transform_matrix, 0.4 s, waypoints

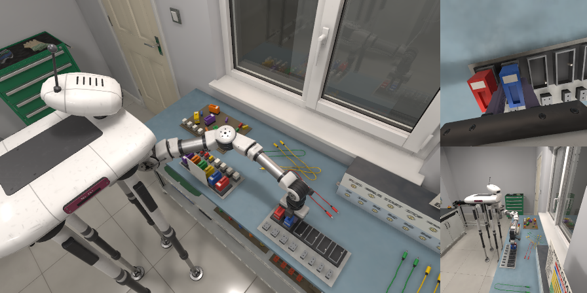R 511 -586 64, 0 0 -100, -1 -100 0, 29. Base. Camera 6 -773 1127, 43 51 -75, 67 -73 -10
matrix: 1.000 -0.005 -0.003 0.511 -0.005 -1.000 -0.003 -0.586 -0.003 0.003 -1.000 0.064; gripper: 0.029
base: 0.000 0.000 0.000

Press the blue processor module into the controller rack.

matrix: 1.000 -0.007 -0.009 0.510 -0.007 -1.000 0.000 -0.587 -0.009 0.000 -1.000 0.059; gripper: 0.000
